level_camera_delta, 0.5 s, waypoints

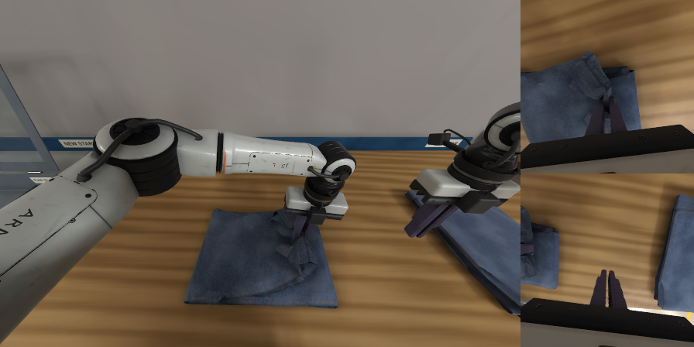R 363 363 225, 0 100 0, 100 0 -5, 6. L 110 447 261, -9 100 1, 99 9 -7, 10. Base. Head 0 40. Camera 505, 0 64 76, 100 0 0

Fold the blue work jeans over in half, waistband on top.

R501500500500500501502 L502504500500500499511 B500500501
